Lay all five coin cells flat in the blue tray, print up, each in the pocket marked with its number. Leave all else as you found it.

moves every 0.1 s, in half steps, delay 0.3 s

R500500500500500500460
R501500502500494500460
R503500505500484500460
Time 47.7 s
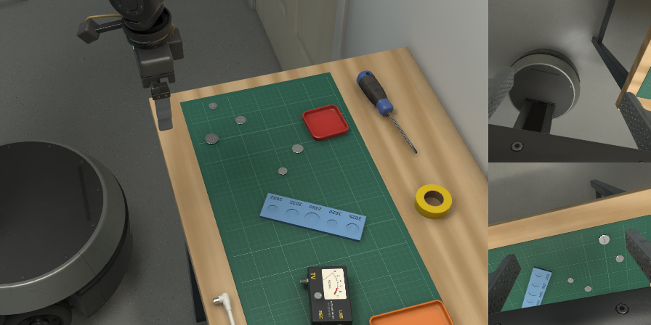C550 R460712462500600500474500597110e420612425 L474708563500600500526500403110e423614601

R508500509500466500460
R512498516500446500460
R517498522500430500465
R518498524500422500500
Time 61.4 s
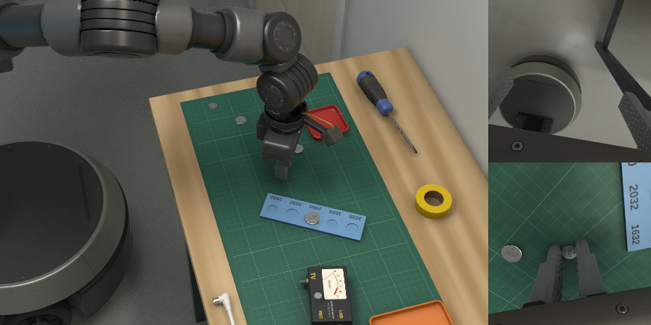C550 R510760464500600500470500405015e453663452 L474748563500600500526500403110e423655601

R482472428
R481486419
R482502425
R487512441
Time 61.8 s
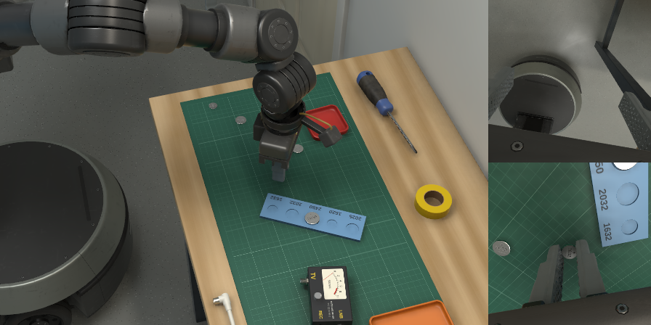C550 R508754455500600500470500405015e448660447 L474748563500600500526500403110e423655601

R492518466
R498518488
hold
R499504503
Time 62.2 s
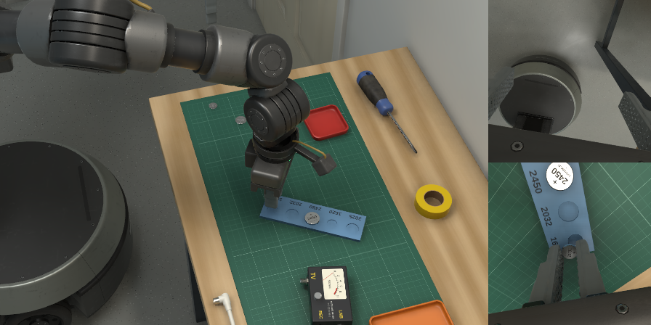C550 R505756443500600501470500405015e445661441 L474748563500600500526500403110e423655601

hold
hold
hold
R500504500
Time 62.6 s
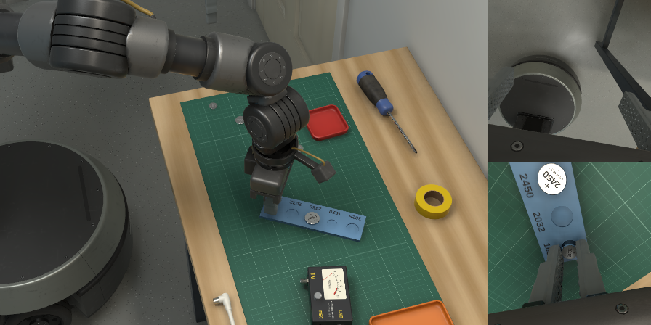C550 R505757443500600500470500405015e445662441 L474748563500600500526500403110e423655601

R500508500
R500508500
R502506499
hold
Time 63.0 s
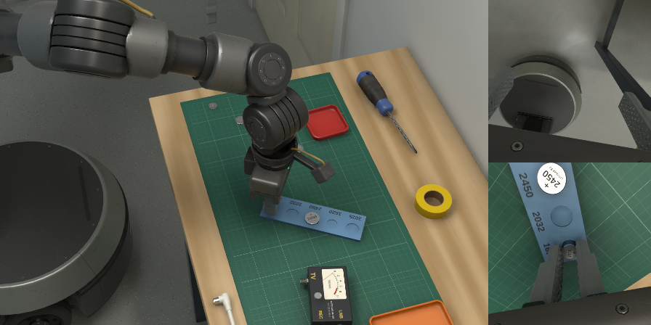C550 R505758443499600500470500405015e446662441 L474748563500600500526500403110e423655601

R500500500499500498510
R498500501499500498505
hold
hold
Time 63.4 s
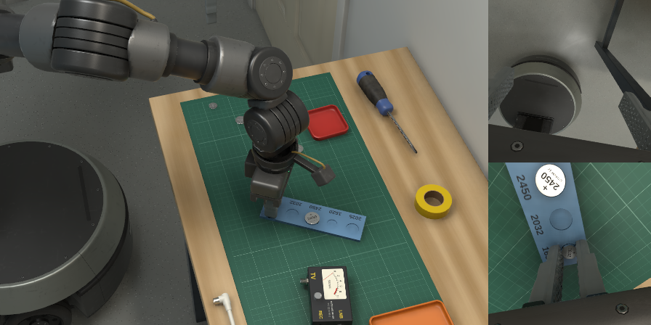C550 R505759443500600500470500405015e446663441 L474748563500600500526500403110e423655601

hold
hold
R498490508500500500508
R491480521
R479474549
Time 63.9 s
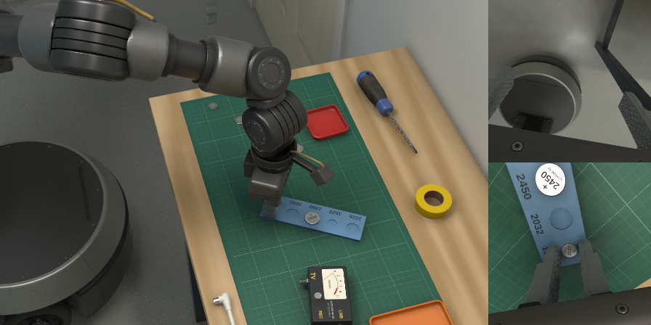C550 R505759443500600500470500405020e445663441 L474748563500600500526500403110e423655601

R466476577499500498500
R459480597
R456486604499500498500
R455492606501500497500e499484514
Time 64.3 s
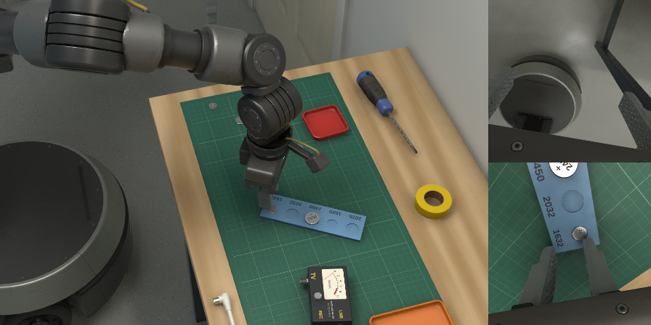C550 R501755451501600500469500405028e443658441 L474748563500600500526500403110e423655601

R456494608501500497500e504486519
R454496609e510486529
R452498610499500498500e517494534
R452502610e523502535
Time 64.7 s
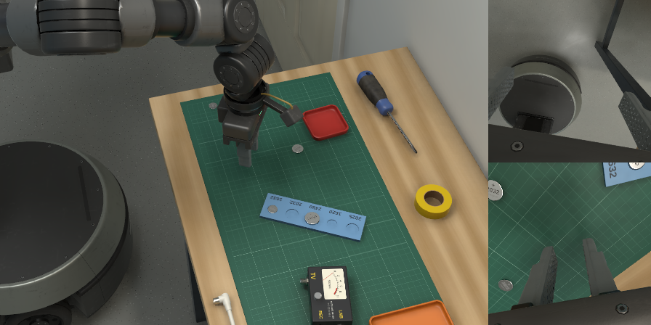C550 R493753472503600499469500405028e442654444 L474748563500600500526500403110e423655601

R455504606e527502542
R462508591502500499500e530510540
R468510573e526514533
R481514543e519516521
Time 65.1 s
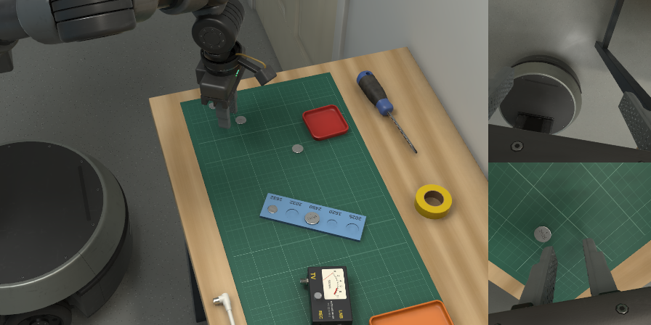C550 R484753494504600498469500405028e447654452 L474748563500600500526500403110e423655601

R492516518500500500500e511512512
R499512503
hold
hold
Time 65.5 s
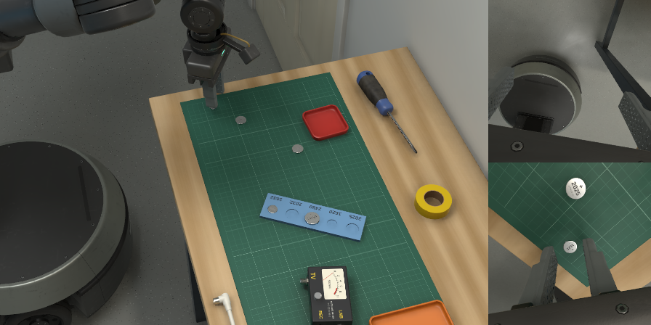C550 R480756504505600498469500405028e451656457 L474748564500600500526500403110e423655601

hold
R500510500500500500497
R500518500500500500496
R499522498
R502516499
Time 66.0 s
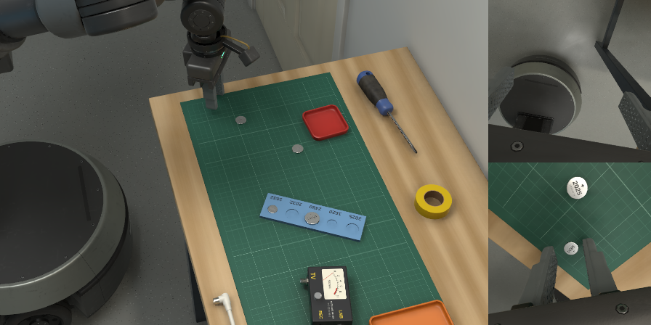C550 R480757504505600499469500405028e451657457 L474747563500600500526500403110e423655601

R500510500500500500497
hold
hold
R500500500500500500497
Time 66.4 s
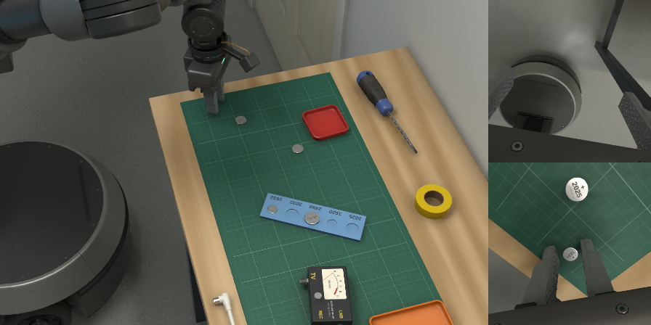C550 R480760504505600498469500405021e453659457 L474748563500600500526500403110e423655601

hold
R500500500500500500497
hold
hold
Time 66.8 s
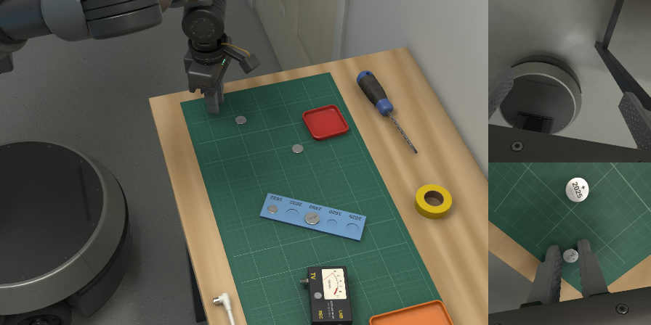C550 R480760504505600498469500405018e453659457 L474748563500600500526500403110e423655601

hold
R504490495500500500497
R512482484
R530476460
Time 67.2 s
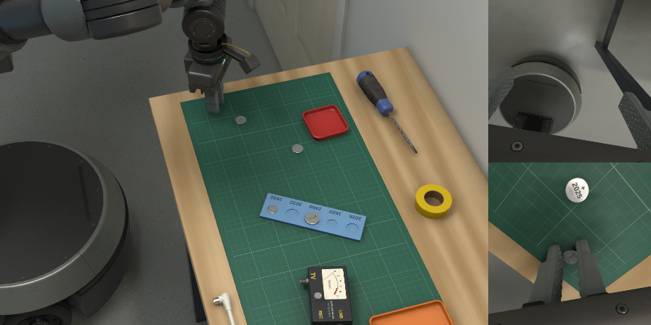C550 R480761504505600498469500405016e453659457 L474748563500600500526500403110e423655601

R533480453
R522488469
hold
hold
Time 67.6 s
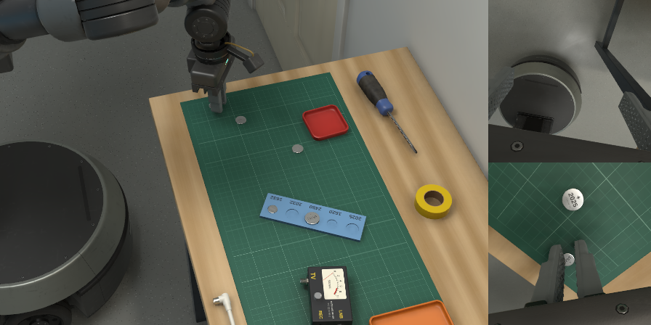C550 R484757499505600498469500405013e450657454 L474748564500600500526500403110e423655601

hold
hold
R492496507501500502515
R483492519502500503500
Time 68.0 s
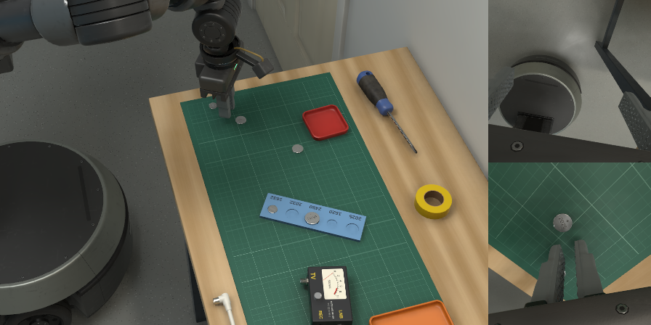C550 R485756496505600498469500405013e450657453 L474748564500600500526500403110e423655601

R470494536501500506500
R461500545502500508500
R470506533
R487508514
